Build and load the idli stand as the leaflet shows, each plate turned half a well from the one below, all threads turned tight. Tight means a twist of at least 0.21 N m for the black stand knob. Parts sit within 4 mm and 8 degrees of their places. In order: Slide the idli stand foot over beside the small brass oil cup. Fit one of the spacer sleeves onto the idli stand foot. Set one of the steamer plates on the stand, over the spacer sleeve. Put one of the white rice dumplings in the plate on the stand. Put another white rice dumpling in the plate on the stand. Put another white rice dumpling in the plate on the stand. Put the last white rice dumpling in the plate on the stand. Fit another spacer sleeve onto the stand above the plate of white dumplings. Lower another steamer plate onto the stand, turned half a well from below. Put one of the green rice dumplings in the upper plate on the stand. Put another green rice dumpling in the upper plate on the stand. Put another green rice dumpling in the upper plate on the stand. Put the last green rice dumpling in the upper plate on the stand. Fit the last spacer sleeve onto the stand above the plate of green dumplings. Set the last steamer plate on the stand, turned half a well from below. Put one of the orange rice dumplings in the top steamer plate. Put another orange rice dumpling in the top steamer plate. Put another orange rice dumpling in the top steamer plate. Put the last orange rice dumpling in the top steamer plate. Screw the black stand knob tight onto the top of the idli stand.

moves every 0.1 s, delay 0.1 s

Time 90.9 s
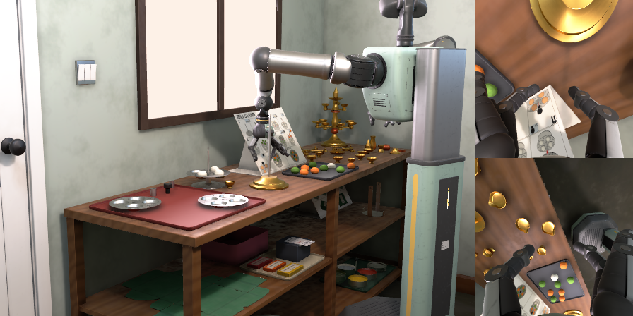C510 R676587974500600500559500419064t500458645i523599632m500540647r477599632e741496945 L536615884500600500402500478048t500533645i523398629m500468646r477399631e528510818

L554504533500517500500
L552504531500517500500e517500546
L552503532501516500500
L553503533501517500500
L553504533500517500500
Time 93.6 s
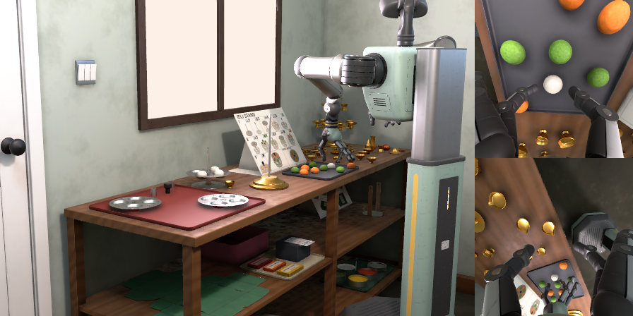C510 R676587974500600500559500419064t500458645i523599632m500540647r477599632e741496945 L611625932500600500417500556048t500533645i523398629m500468646r477399631e575518877

L502515500t500495500
L500509499t500495500m500505500
L499504498t500495500m500505500
Lt500495500m500505500
Lt500499500m500501500
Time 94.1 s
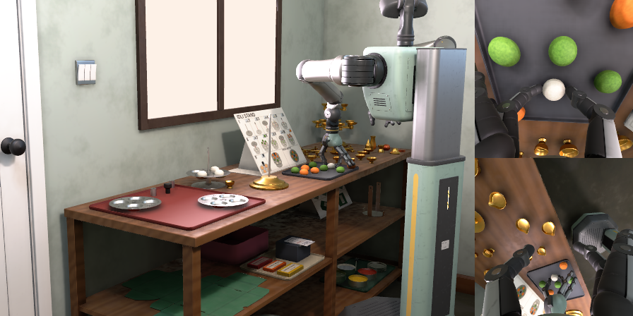C510 R676587974500600500559500419064t500458645i523599632m500540647r477599632e741496945 L612632932500600500417500556036t500527645i523398629m500474647r477400632e577523878

Lt500496499i500502502m500506498r500499499
L500499499i500505504m500507498r500502502
Lt500495498i500506505m500508498r500504503
L500498499t500495499i500506505m500507499r500504503
L500494498i500506504
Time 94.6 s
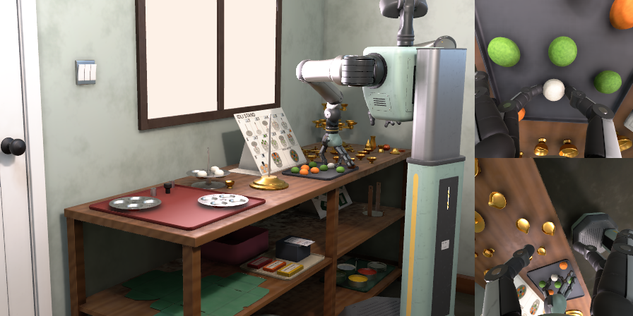C510 R676587974500600500559500419064t500458645i523599632m500540647r477599632e741496945 L612632932500600500417500556033t500526645i523402632m500476646r477402634e577523878

L497481496500501500500i500507505r500504503
L491468494500502500500i500507504r500505503e489475495
L477460487500506500500
L465457479500510500500i500504503r500504502
L458457475500512499500r500504502
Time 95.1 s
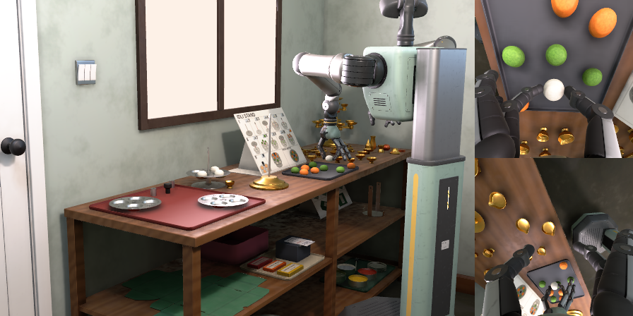C510 R676587974500600500559500419064t500458645i523599632m500540647r477599632e741496945 L607620930499600500420499560032t500525645i523411639m500476647r477409638e571513875

L456458474500513499500
L455459474500513500500
L455459474499513500500
L455459474499513500500e479469464
L454462473500513500500
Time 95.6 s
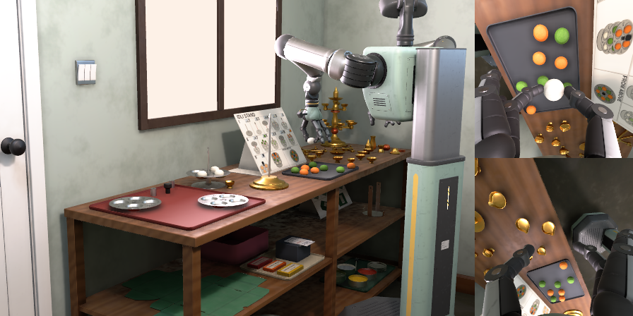C510 R676587974500600500559500419064t500458645i523599632m500540647r477599632e741496945 L584598917500600501436500577031t500525645i523413641m500477647r477413640e552496856

L452469472500512501500
L448476471500512501500
L445484469500512500500
L445492468499512500500e485495464
L444496468499513500500e488497467
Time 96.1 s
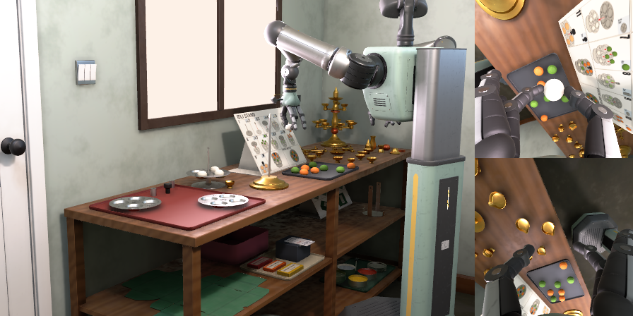C510 R676587974500600500559500419064t500458645i523599632m500540647r477599632e741496945 L557583902500600501456499590031t500525645i523413641m500477647r477413640e540486833

L444498469500513500500e489499468
L444500468500512501500e490502470
L444500468500512501500e492503473
L444500468500513501500e494503477
L444499468500513500500e493509480
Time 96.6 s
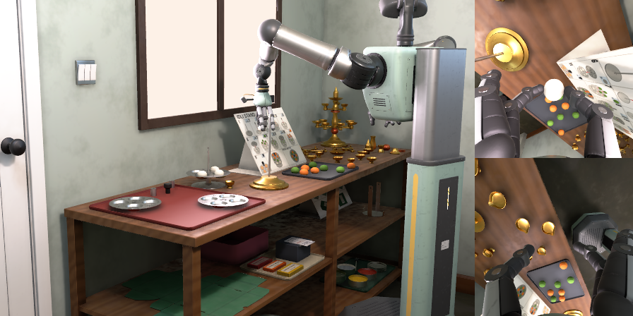C510 R676587974500600500559500419064t500458645i523599632m500540647r477599632e741496945 L526582885501600500477500597031t500525645i523413641m500477647r477413640e534485815

L444499468500513500500t500495499m500507498e493512484
L445500468500513501500e496508490
L445499469500513501500e496509495
L444498469500513501500e496511500
L445500469500512501500
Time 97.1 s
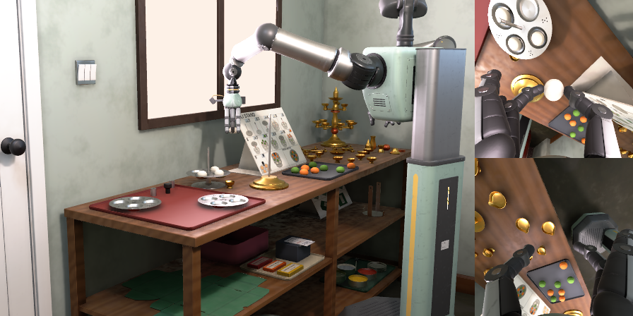C510 R676587974500600500559500419064t500458645i523599632m500540647r477599632e741496945 L495582868501600500502500600030t500525645i523413641m500477646r477413640e531490806

L445502469500513501500
L447510470500513501500e497521523
L453521473500513501500e496533528
L468539482500513501500e495540523
L482554490500513501500e495544518
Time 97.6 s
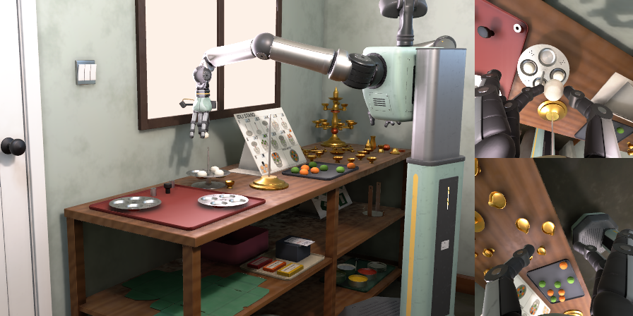C510 R676587974500600500559500419064t500458645i523599632m500540647r477599632e741496945 L464589851501600500527500596030t500524645i523413641m500477646r477413640e529504816

L494560495500512501500e497541511
L500556498500510501500e499537509
L502543500501506501500e500528506
L502530500
L502515500
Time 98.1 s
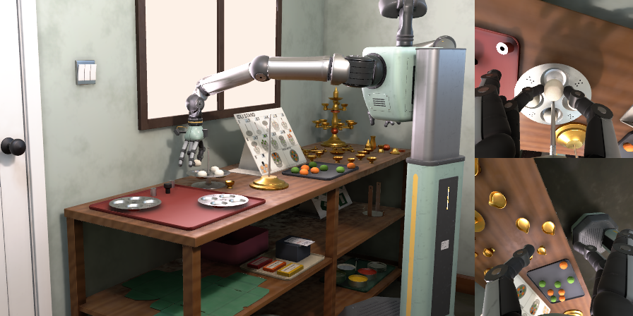C510 R676587974500600500559500419064t500458645i523599632m500540647r477599632e741496945 L461615849501600499543500590030t500524645i523413641m500477646r477413640e528519819

hold
L502499499
hold
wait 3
L503498500
hold
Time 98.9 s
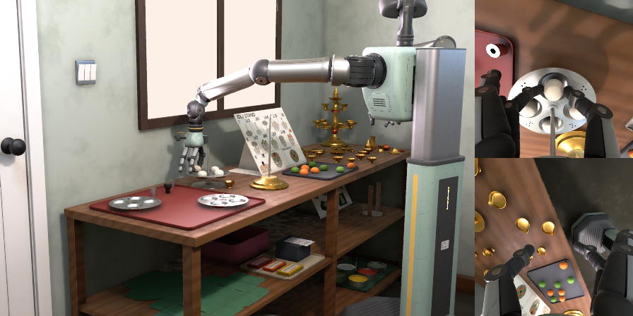C510 R676587974500600500559500419064t500458645i523599632m500540647r477599632e741496945 L461620849500600500543500590030t500524645i523413641m500477646r477413640e528522820

hold
hold
L503499499t500498499m500503499
Lt500499500m500501500
Lt500501500m500499500
L502499500t500501500
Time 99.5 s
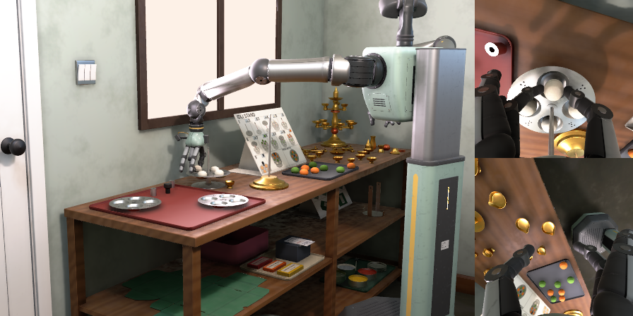C510 R676587974500600500559500419064t500458645i523599632m500540647r477599632e741496945 L462619849500600500543500590031t500525645i523413641m500477646r477413640e528521819

Lt500501500m500499500
Lt500502500m500499500
L502498499t500504500m500497500
Li500496497r500496497
L502497499i500490493r500491494
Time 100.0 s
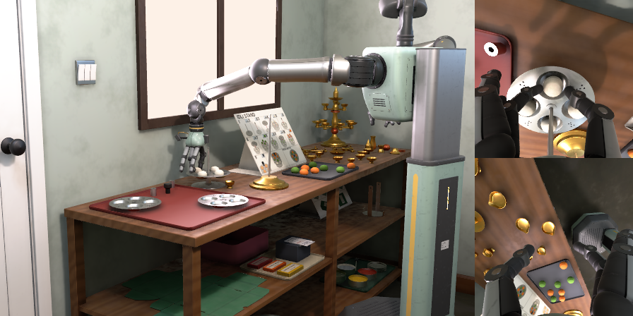C510 R676587974500600500559500419064t500458645i523599632m500540647r477599632e741496945 L462619850500600500543500590035t500527645i523413641m500474647r477413640e528521819

L501494499i500488491r500488492
L501484499i500490493r500490493
L501474499500500501500i500493495e500491499
L502472498501499502500i500496497r500496497e500487491
L503476498501499502500i500498498e498486488
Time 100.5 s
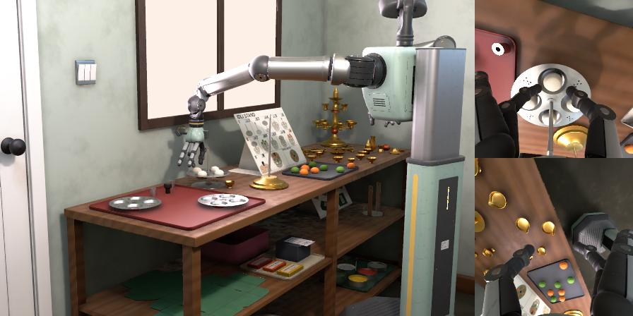C510 R676587974500600500559500419064t500458645i523599632m500540647r477599632e741496945 L462613850500600500543500590040t500530645i523399631m500472647r477401632e527518817

L502485498r500498498
hold
L501498500i500498498
Li500497497
hold
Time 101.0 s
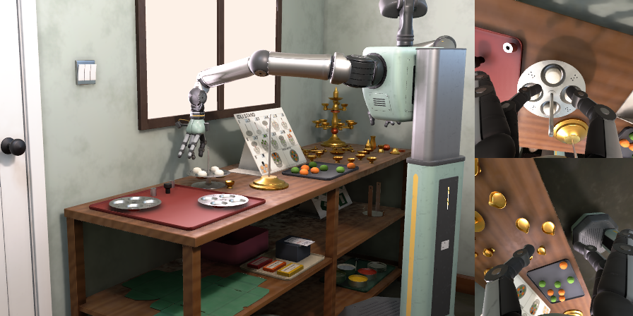C510 R676587974500600500559500419064t500458645i523599632m500540647r477599632e741496945 L462607850498600501543500590040t500530645i523400631m500472647r477398629e527513813

B499505503
B497515508
B496526514
B494535519
B492544524
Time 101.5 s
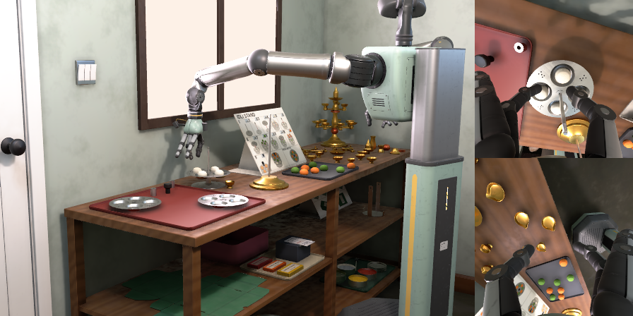C510 R670588971499600499561500420064t500458645i523599632m500540647r477599632e734496942 L459606842498600500541501591040t500530645i523400631m500472647r477398629e523513806

B490551527
B489558531
B487563534
B487564536
B486566537
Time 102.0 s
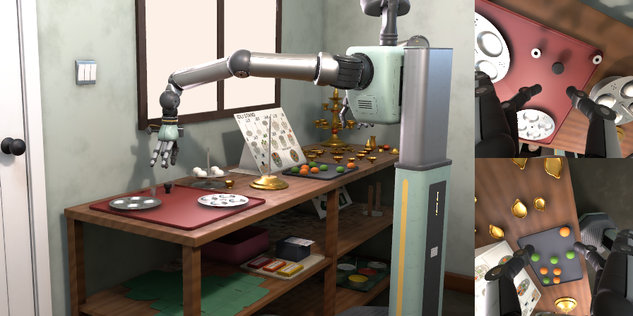C510 R633587947500600500569500428064t500458645i523599632m500540647r477599632e701496926 L438607796498600500531500595040t500530645i523400631m500472647r477398629e506513768

B487565536
B487564536
B488561534
B489556531
L503498501 B491549527
